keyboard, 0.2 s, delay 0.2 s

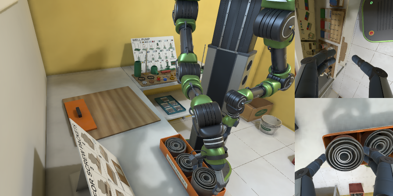R 227 567 429, 0 100 0, -35 -1 94, 86, tips 0 -51 145, 12 52 147, -12 52 147. L 397 672 748, -40 89 -23, 77 46 45, 40, tips 0 29 145, 12 -28 147, -12 -28 147. Base. Camera 1450, 2 51 86, 100 -4 0

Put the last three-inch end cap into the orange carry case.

R> x13 thumb 0 -24 1 index 0 20 0 middle 0 20 0 L> x1
